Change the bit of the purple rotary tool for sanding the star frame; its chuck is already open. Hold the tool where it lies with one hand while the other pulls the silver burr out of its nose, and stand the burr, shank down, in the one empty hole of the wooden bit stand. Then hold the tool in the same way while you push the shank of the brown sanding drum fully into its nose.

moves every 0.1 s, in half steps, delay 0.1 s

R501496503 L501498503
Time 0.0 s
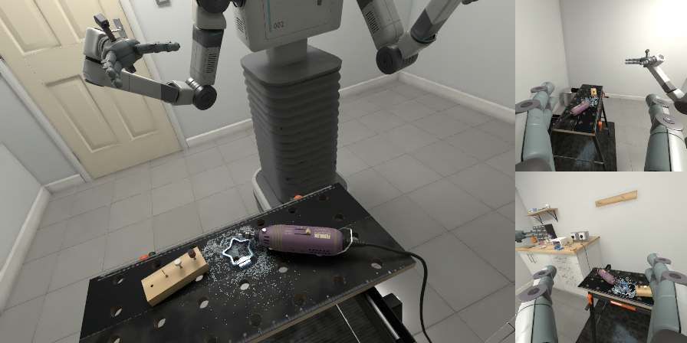C539 R433533391572507430430510429126t500425646i512574647m488574647e427592491 L576525395410507457457500590126t500575645i512426647m488426647e608586488

R501500503 L501502503
R502512501e496510503 L502512501e520512506
R502526501e495522506 L502526501e535526507
R504538500502500501500e494536504 L504540500502500501500e540542505
R504544500e499542502 L504546500e534548504
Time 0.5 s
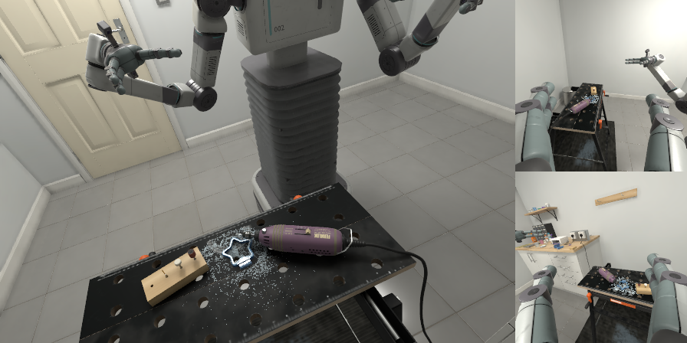C539 R433538391572507431430511429126t500425646i512574647m488574647e427594492 L576529395410507457457500590126t500575645i512426647m488426647e611588489

R502552501e505546503 L502556501e531552509
R499548502e504546500 L501550503e527552505
R500544504e502546496 L501544503e523552498
R501538503e498544495 L501538503e522550493
R502540501500500500500e501546494 L501540503e522550493
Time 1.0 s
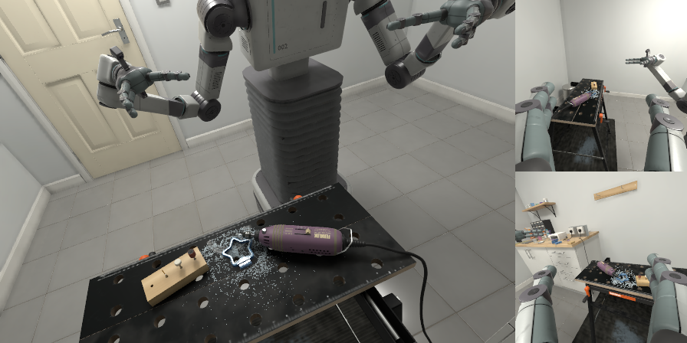C539 R433551391572508431430511429126t500425646i512574647m488574647e428606493 L577543394410507457457499590126t500575645i512426647m488426647e619602491

R501540503e502546492 L502542501e523552494
R501540503e502548492 L501540503e522550493
R501540503e502548492 L501542503e522550493
R501540503e503548490 L501540503e522552493
R501540503e503548490 L501540503e522550491
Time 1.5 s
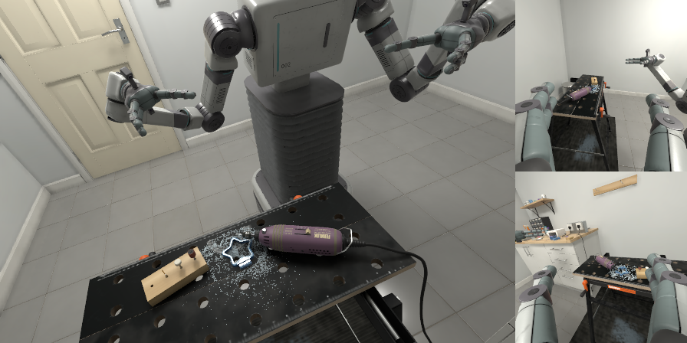C539 R433563391572508431430511429126t500425646i512574647m488574647e429618492 L577555394410507457457499590126t500575645i512426647m488426647e624615490

R501536503e501548489 L501534503e523548489
R501538503e502550487 L500536504e525550490
R501534503e501550485 L500534504e526550489
R500534504e502550483 L502534505e528548490
R499532506e502552483 L502532505e532546490
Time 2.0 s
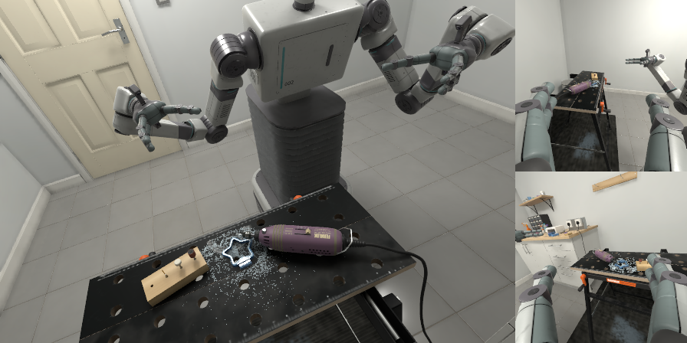C539 R433573391571508431430511429126t500425646i512574647m488574647e430631489 L576565394410507457457499590126t500575645i512426647m488426647e631628488

R500524504498500499500e497550480 L500524504e536542482
R500512504e493540478 L499510506e533528483
R499502506498500499500e497524483 L498498508497500501500e526508493
hold
hold
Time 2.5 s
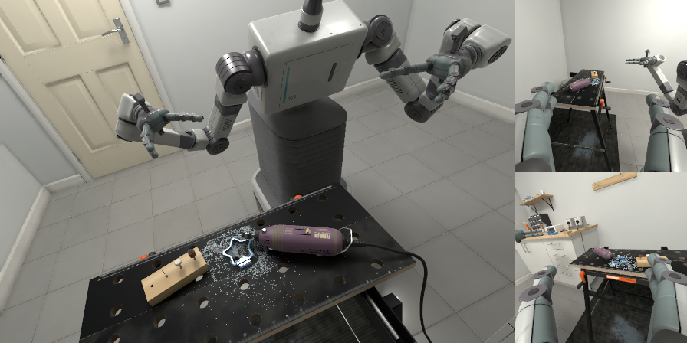C539 R433577391571507430430510429126t500425646i512574647m488574647e429642484 L576569395410507457457500590126t500575645i512426647m488426647e639636484

hold
hold
R508502488507498504500t500503500i500498500m500498500 L489506483499502493500t500497500i500503500m500503500
R514504478514496507500t500508500i500492500m500492500 L473510468496506487500t500492500i500509500m500509500
R520508461524496515500t500512500i500488500m500488500 L455516448491508478500t500488500i500512500m500512500
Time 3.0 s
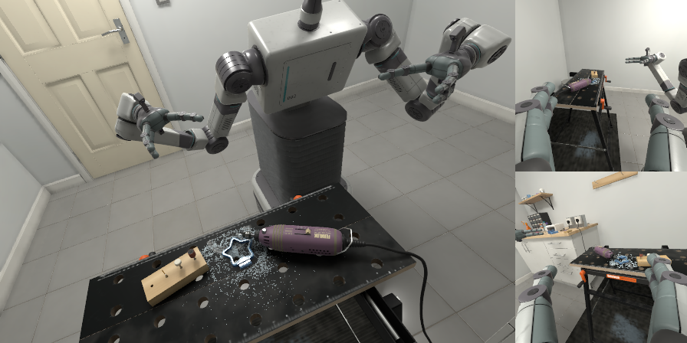C539 R434578390572510431430511429126t500427646i512572647m488572647e429641484 L575570393410509458458502591126t500573646i512428647m488428647e640635484

R525510452529496517500t500511500i500489500m500489500 L443522432490510472500t500489500i500511500m500511500
R528510445533494519500t500508499i500490499m500490499 L435522424489512469500t500491500i500511500m500511500
R528512445536494518500t500506500i500489500m500489500 L435524424489512469500t500494500i500511500m500511500
R531512444535496520500t500505500i500489500m500489500 L435524426489512469500t500495500i500511500m500511500
R531510444532496521500t500506500i500488500m500488500 L436522427488512471500t500494500i500511500m500511500
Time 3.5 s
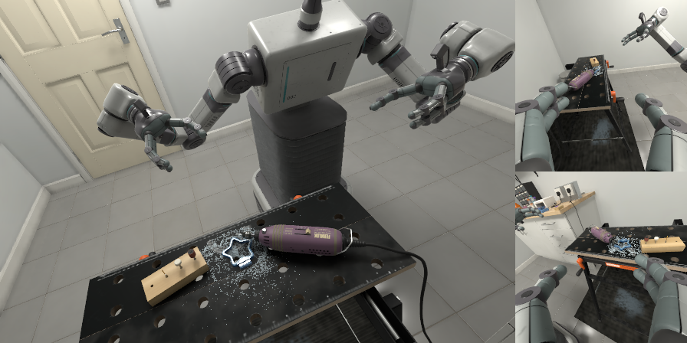C539 R441582377571540442432520430096t500441646i512554647m488554647e409627478 L560576375410528466470519594095t500558646i512446647m488446647e639626463

R533510440534496522500t500507500i500489500m500489500 L437522425490512472500t500493500i500504500m500504500
R533512440535498520500t500508500i500489500m500489500 L437522425490512472500t500492500i500504500m500504500
R536512438532500521500t500508500i500488500m500488500 L436522427489512474500t500492500i500503500m500503500
R538514434532500521500t500509500i500488500m500488500 L436522427490514475500t500495500i500507500m500507500
R541514429531500523500t500509500i500488500m500488500 L436522427491514478500t500502500i500501500m500501500
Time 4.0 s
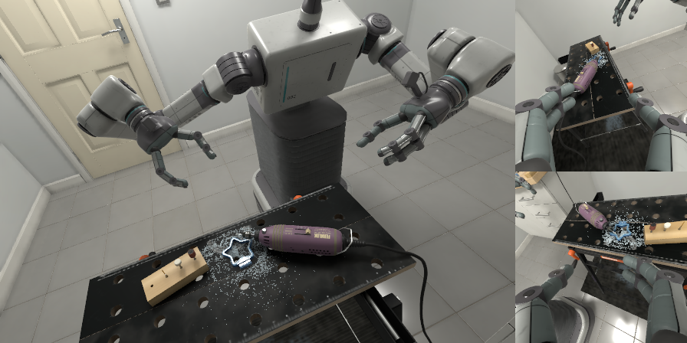C539 R449587361562567460429527435068t500452646i512537647m488537647e391605460 L543583355416547473488533594076t500548646i512455647m488455647e629613443

R541516424531500523500t500509500i500488500m500488500 L435522424491514478500t500498500
R542518423531500523500t500510500i500487500m500487500 L438522428491514478500t500490499i500507499m500507499
R544516424531500523500t500512500i500487500m500487500 L438520428491514478500t500499500i500499500m500499500
R539514432528500521500t500512500i500494500m500494500 L445518436492512480500t500496500i500503500m500503500
R533510445520500517500t500513500i500494500m500494500 L453516447493510483500t500503500i500496500m500496500
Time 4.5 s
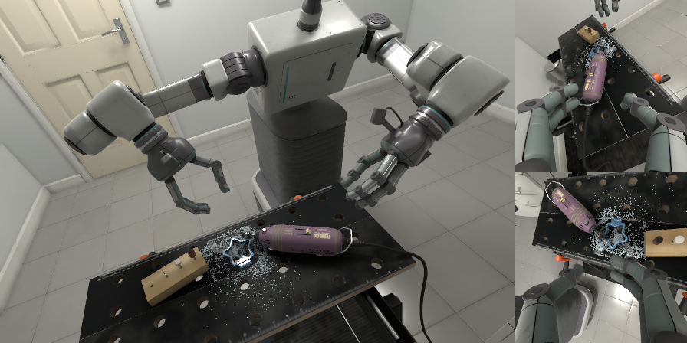C539 R460592342546587483423530443035t500467646i512519647m488519647e389576433 L528590335424562481509539592068t500544646i512459647m488459647e612596427

R524508458516500513500t500513500 L465510462495508488500
R516504472512500508500t500504499i500496499m500496499 L476506477497506492500
R512500486t500513495i500488496m500488496 L488502489
R505498498t500505500i500499500m500499500
Rt500508498i500495498m500495498
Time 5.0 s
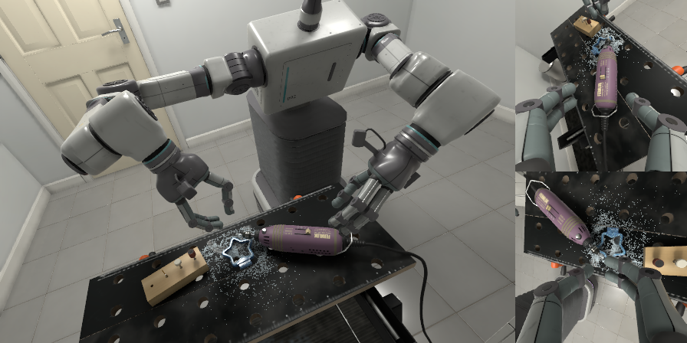C539 R464595333539592493421529446010t500484644i512510645m488510645e396560418 L521593326429568484517540590072t500545646i512456646m488456646e598584421

Rt500497502i500505502m500505502
Rt500498501i500504501m500504501 L501496503498500499500
hold
R501494503
R502494505
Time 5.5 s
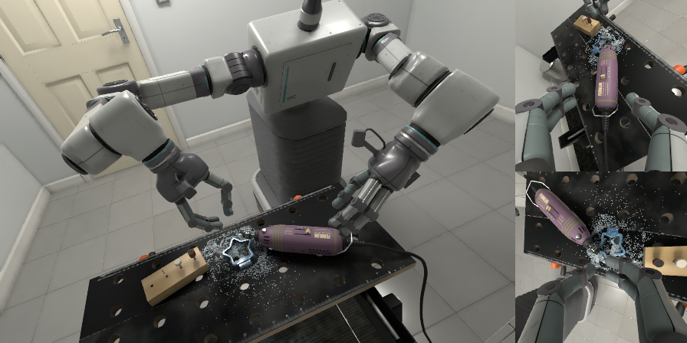C539 R464595334539592493421529446013t500484645i512514646m488514646e396560418 L521593326429568483518540590072t500545646i512456646m488456646e598584421

R502494505
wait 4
R501496503
hold
hold
hold
L502496505
L504494506
L504494506
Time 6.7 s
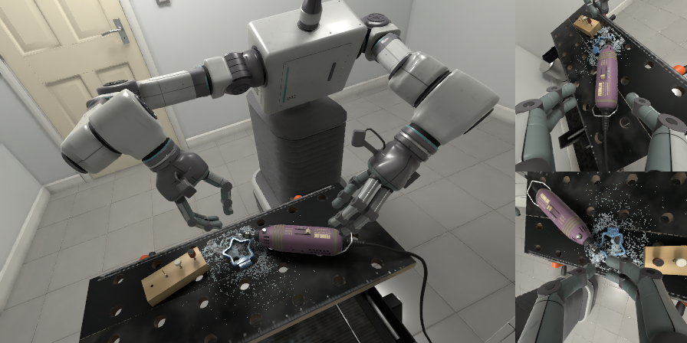C539 R464594334539592493421529446014t500484645i512515647m488515647e396560419 L521593326429568483518540590072t500545646i512456646m488456646e598584421

hold
hold
R501510507499502502500 L492510503t500499500i500502500m500502500
R501520512499504502500 L483526503t500497500i500503500m500503500
R503524513 L474540502500502500500t500485498i500511499m500511499
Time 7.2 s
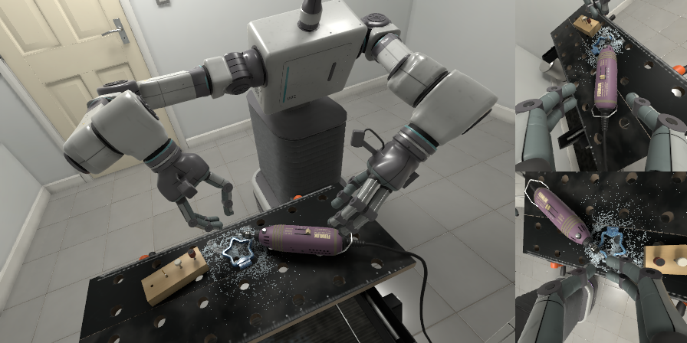C539 R464596334538592492420528447014t500484645i512515647m488515647e395561419 L520594327429568483518540590071t500545646i512457646m488457646e598584421

R502516510500502500500 L470542502499504502500t500496500i500503500m500503500
R503508508 L470542501t500488498i500510499m500510499
L475538501t500505501i500498501m500498501
R501496503 L481530502
L487520503
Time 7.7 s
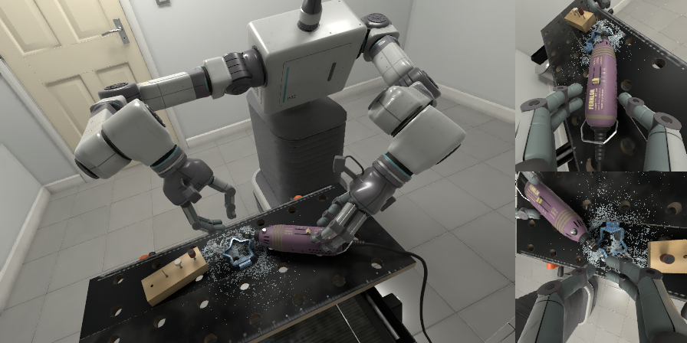C539 R465600336538592492420528448014t500484645i512515647m488515647e394563420 L513606326428568485519540590055t500536645i512464646m488464646e592588422

L492508503t500503500
hold
hold
hold
R504498502 Lt500495500i500505500m500505500
R504502502
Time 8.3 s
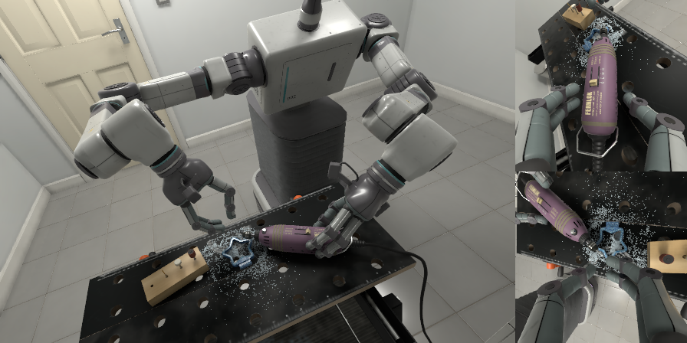C539 R464600336538592492420528448014t500484645i512515647m488515647e394563420 L511608326428568485519540589063t500541646i512461647m488461647e590589422

R504506502 Lt500495500i500505500m500505500
R505508503 Lt500495500i500505500m500505500
R505510503 Lt500495500i500505500m500505500
R506510501 Lt500495500i500506500m500506500
R506510501 Lt500495500i500506500m500501500
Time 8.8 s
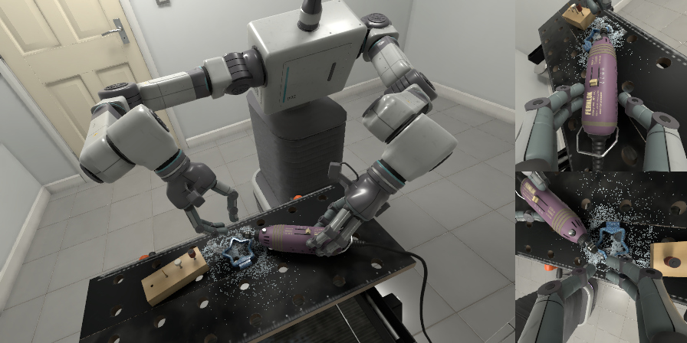C539 R465602335538592492420529448014t500484645i512515647m488515647e394563420 L511608326428568485519540589048t500533646i512469647m488468647e591589422

R506508501 Lt500499500i500506500
R505506503 Lt500495499i500504499m500505499
R504504502 Lt500487496i500510497m500512497
R503500504 Lt500479493i500516495m500518495
Lt500477493i500517495m500518495
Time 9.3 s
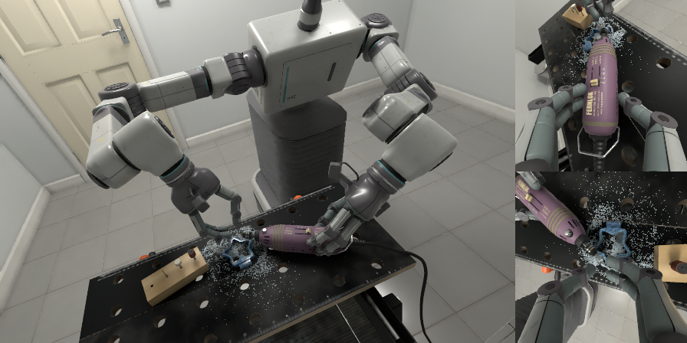C539 R467605335538592492420529448014t500484645i512515647m488515647e395563420 L511608326428568485519540589043t500531645i512472647m488470647e591589422

Li500517495m500518495
R501496503
Lt500478493
hold
hold
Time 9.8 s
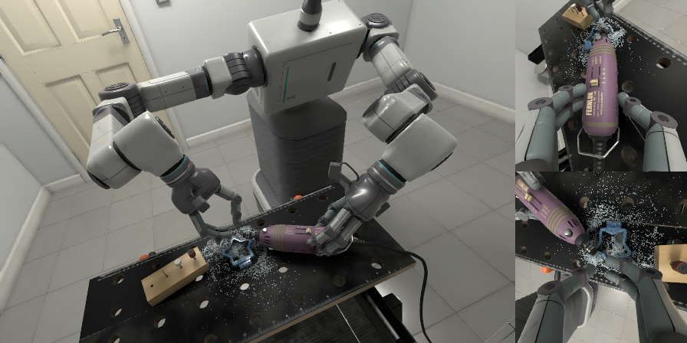C539 R467605335538592492420529448014t500484645i512515647m488515647e395563420 L511608326428568485519540589042t500530645i512472647m488470646e591589422

hold
hold
R506502501
R511508501
R513512500500498500500
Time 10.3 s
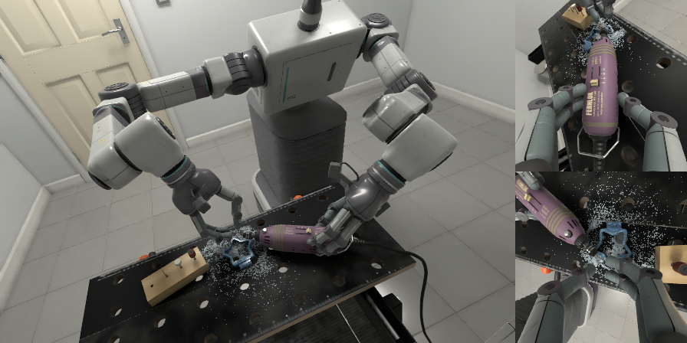C539 R467606335538592492420529448014t500484645i512515647m488515647e395563420 L511608326428568485519540589042t500530645i512472647m488470646e591589422

R513512500
R512510499
R506506501
hold
hold
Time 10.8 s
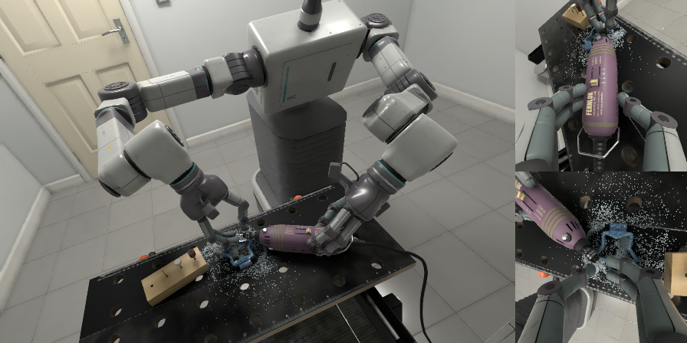C539 R470609334538592492420529447014t500484645i512515647m488515647e396562418 L511608326428568485519540589042t500530645i512472647m488470646e591589422

hold
hold
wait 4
Rt500504500i500495500m500495500
hold
Rt500504500i500495500m500495500
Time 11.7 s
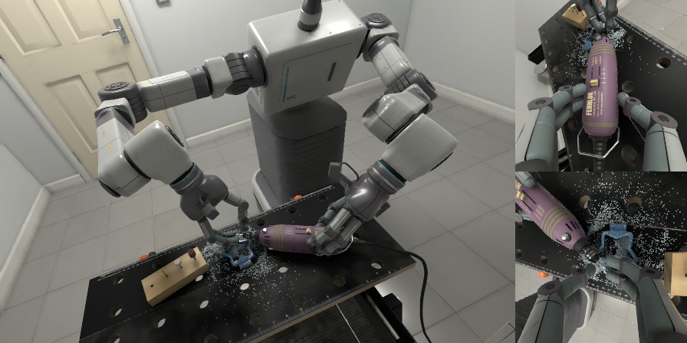C539 R470609334538592492420529447013t500484645i512514647m488514647e395562418 L511608326428568485519540589042t500530645i512472647m488470646e591589422

Rt500504500i500495500m500495500
Rt500504500i500495500m500495500
Rt500504500i500495500m500495500
Rt500504500i500496500
Rt500501500i500498500m500499500
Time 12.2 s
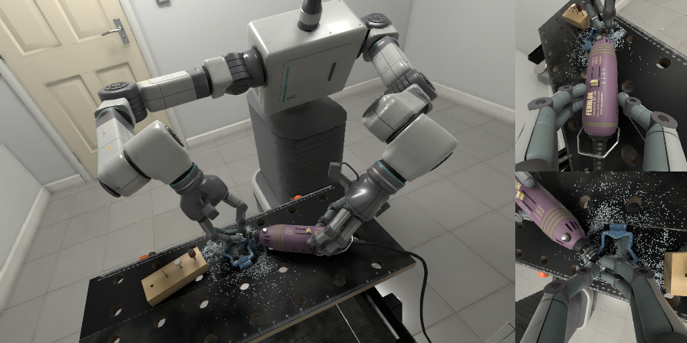C539 R470609334538592492420529447000t500491645i512507647m488506647e395562418 L511608326428568485519540589042t500530645i512472646m488470646e591589422

Rt500504498i500496498m500497498
Rt500507496i500493496m500494497
Rt500509496i500492496m500493497
hold
Rt500504498i500496498m500498499
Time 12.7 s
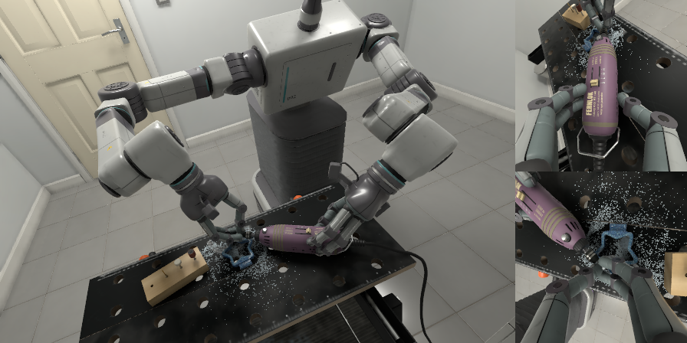C539 R470609334538592492420529447000t500494644i512505646m488502645e395562418 L511608326428568485519540589042t500530645i512472646m488470646e591589422

Rt500501499i500498499m500501500
hold
Ri500497499
Rm500499500
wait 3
R498496504
R495496504
R495496504
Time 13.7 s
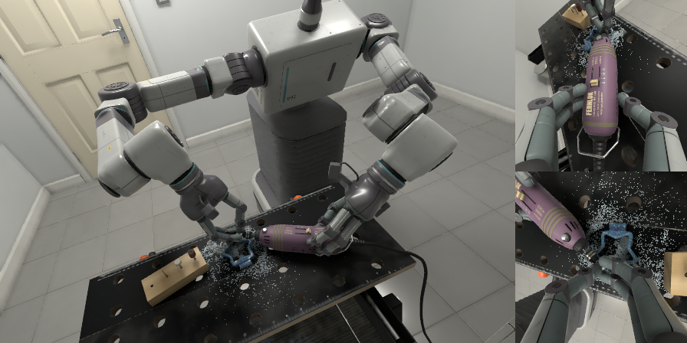C539 R469609334538592492420529447000t500492644i512505646m488503646e395562418 L511608326428568485519540589042t500530645i512472647m488470646e591589422

R493496505
R493496505t500503499i500498499
R493496505t500504499i500497499m500499499
R494496504i500498499m500499500
R495496504t500503499
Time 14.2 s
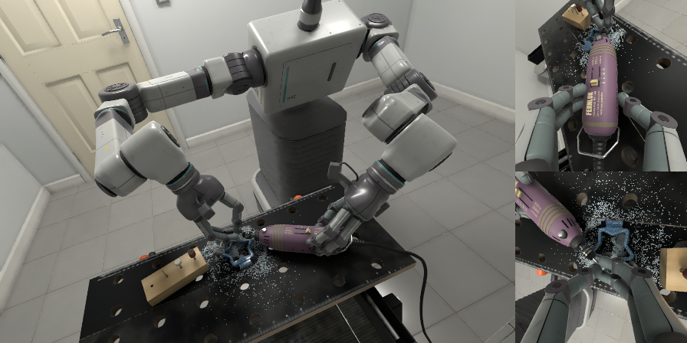C539 R467609335538592492420529447000t500493645i512505646m488503645e395563419 L511608326428568485519540589042t500530645i512472646m488470646e590589422

hold
Ri500497499
Rt500503499
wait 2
R499494502t500502499
R496494503
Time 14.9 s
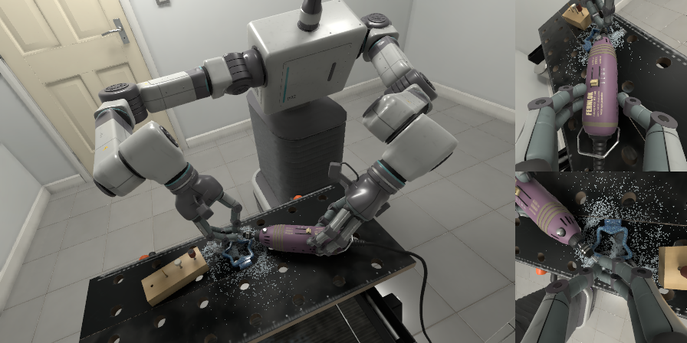C539 R467609335538592492420529447000t500493645i512505647m488503646e395563420 L511608326428568485519540589042t500530645i512472646m488470646e591589422

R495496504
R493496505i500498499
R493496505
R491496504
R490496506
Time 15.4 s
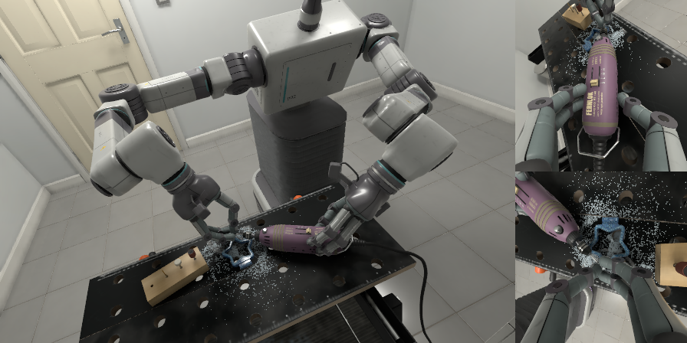C539 R465609335538592492420529447000t500493645i512505647m488503646e394564420 L511608326428568485519540589042t500530645i512472646m488470646e591589422

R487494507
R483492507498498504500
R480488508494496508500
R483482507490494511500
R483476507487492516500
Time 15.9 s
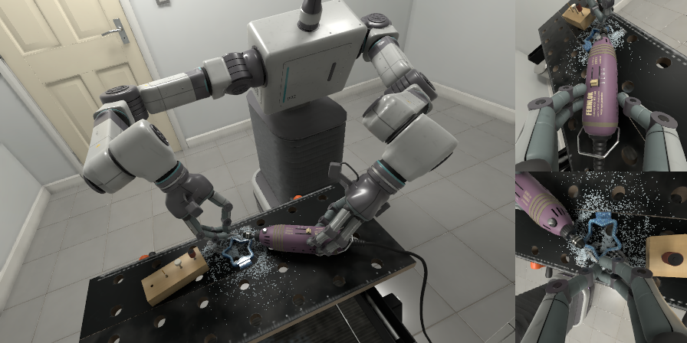C539 R461608336536593491420526446000t500493645i512505646m488503646e393566423 L511608326428568485519540589042t500530645i512472646m488470646e591589422

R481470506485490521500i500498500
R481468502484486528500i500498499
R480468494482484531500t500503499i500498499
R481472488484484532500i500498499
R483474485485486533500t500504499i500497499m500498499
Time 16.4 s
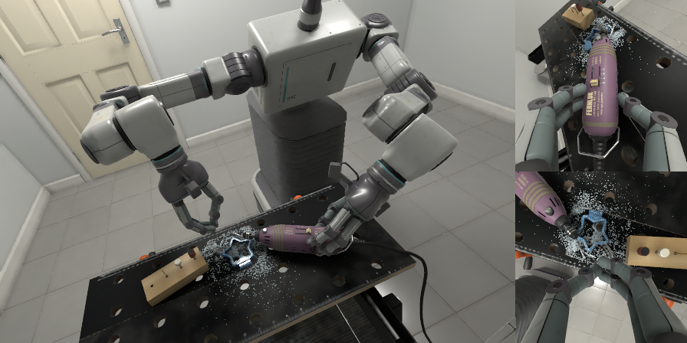C539 R456602335519596480424502435000t500493645i512503646m488503646e392565423 L511608326428568485519540589042t500530645i512472646m488470646e591589422

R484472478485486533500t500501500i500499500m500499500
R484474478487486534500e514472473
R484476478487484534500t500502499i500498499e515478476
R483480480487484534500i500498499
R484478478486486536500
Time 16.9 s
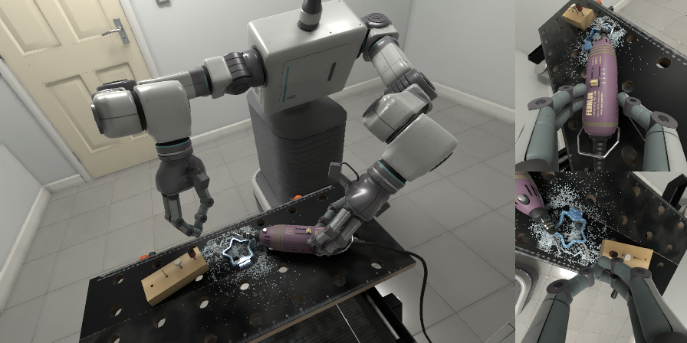C539 R451597329494595469437473427000t500494645i512504646m488503646e395560419 L511608325428568485519540589042t500530645i512472646m488470646e590589422

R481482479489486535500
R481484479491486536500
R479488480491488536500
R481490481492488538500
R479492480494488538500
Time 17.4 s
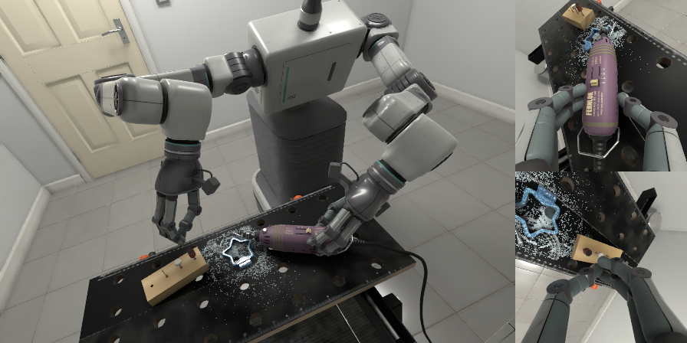C539 R445593323471586457459449425000t500494645i512503646m488503646e398555416 L511608326428568485519540589042t500530645i512472646m488470646e590589422

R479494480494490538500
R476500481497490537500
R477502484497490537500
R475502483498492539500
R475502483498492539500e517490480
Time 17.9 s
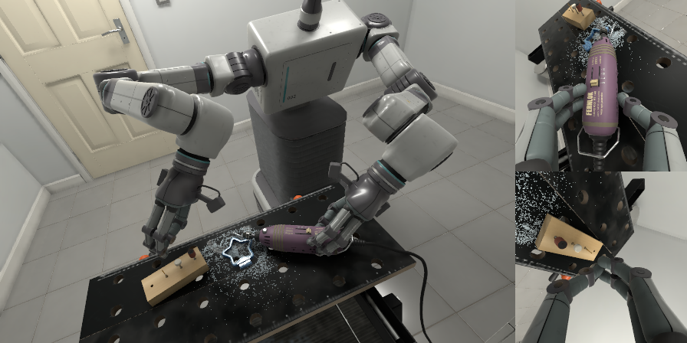C539 R439593317449570450486436425000t500494645i512503646m488503646e401551413 L511608326428568485519540589042t500530645i512472646m488470646e590589422

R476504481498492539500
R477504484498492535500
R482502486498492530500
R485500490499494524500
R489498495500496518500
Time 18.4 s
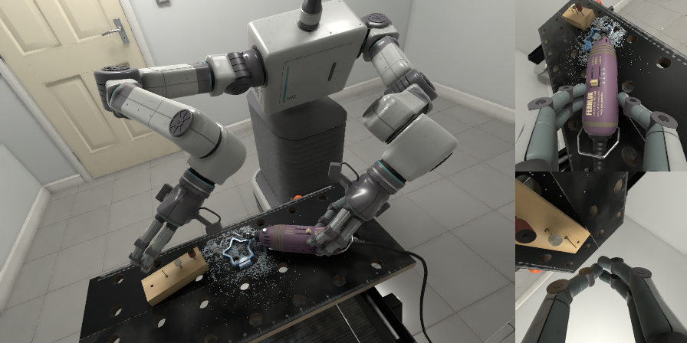C539 R432594311433550444512434426000t500494645i512503646m488503646e404549410 L511608325428568485519540589042t500530645i512472646m488470646e590589422

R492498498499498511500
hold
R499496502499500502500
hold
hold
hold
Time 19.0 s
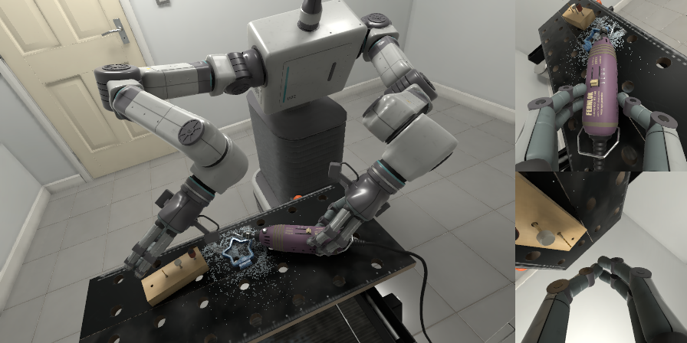C539 R430594310430543443520435427000t500494645i512503646m488503646e405548409 L511608326428568485519540589042t500530645i512472646m488470646e591589422

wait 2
R507494508499504493500
R515490514500508487500
R522486518500512478500
R528486524499516470500
R532484525499518466500
